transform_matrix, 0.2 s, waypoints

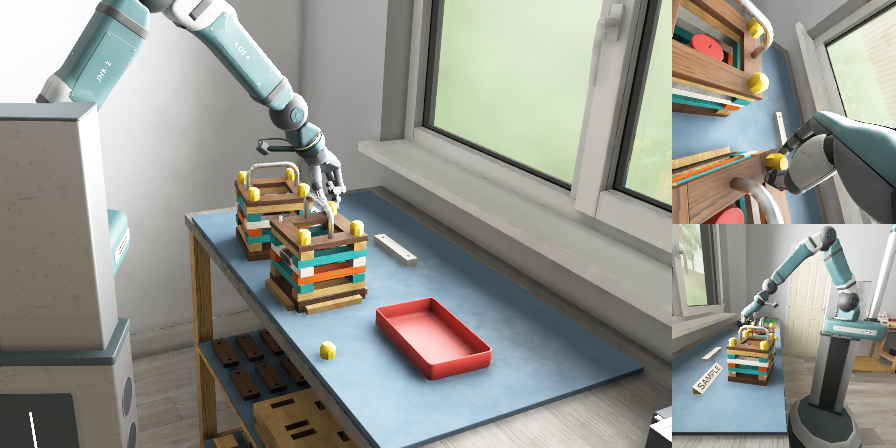R 326 -485 174, -27 -19 -94, 81 -57 -12, 14, tips 16 26 125, 15 66 125, 7 43 73. Base. Camera -1079 -396 714, 92 -7 -38, -6 -100 3
matrix: 0.514 0.815 -0.268 0.326 0.801 -0.568 -0.190 -0.485 -0.307 -0.117 -0.945 0.174; gripper: 0.014; thumb: 0.016 0.026 0.125; index: 0.015 0.066 0.125; middle: 0.007 0.043 0.073
base: 0.000 0.000 0.000

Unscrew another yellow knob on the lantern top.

matrix: 0.478 0.835 -0.274 0.326 0.814 -0.538 -0.220 -0.485 -0.331 -0.118 -0.936 0.174; gripper: 0.021; thumb: 0.015 0.021 0.125; index: 0.014 0.071 0.126; middle: 0.007 0.043 0.074
